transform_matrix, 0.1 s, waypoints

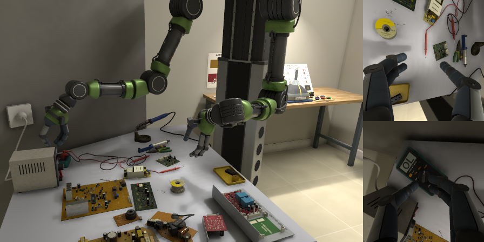R 680 -401 99, 12 -23 -97, -99 -7 -11, 20, tips 0 -19 145, 12 18 146, -12 18 146. L 379 61 127, 12 -47 -88, -42 -82 38, 67, tips 0 43 146, 12 -42 147, -12 -41 147. Base. Camera 1146 644 543, -73 -60 -31, -64 77 2
right matrix: 0.042 -0.992 0.119 0.680 -0.970 -0.069 -0.233 -0.401 0.239 -0.106 -0.965 0.099; gripper: 0.020; thumb: 0.000 -0.019 0.145; index: 0.012 0.018 0.146; middle: -0.012 0.018 0.146
left matrix: 0.897 -0.423 0.124 0.379 -0.324 -0.823 -0.467 0.061 0.300 0.380 -0.875 0.127; gripper: 0.067; thumb: 0.000 0.043 0.146; index: 0.012 -0.042 0.147; middle: -0.012 -0.041 0.147
base: 0.000 0.000 0.000

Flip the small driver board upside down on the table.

right matrix: 0.044 -0.992 0.118 0.680 -0.970 -0.070 -0.233 -0.401 0.239 -0.105 -0.965 0.099; gripper: 0.021; middle: -0.012 0.019 0.147
left matrix: 0.899 -0.421 0.121 0.380 -0.325 -0.826 -0.461 0.060 0.294 0.376 -0.879 0.127; gripper: 0.068; thumb: 0.000 0.043 0.145; middle: -0.012 -0.042 0.147
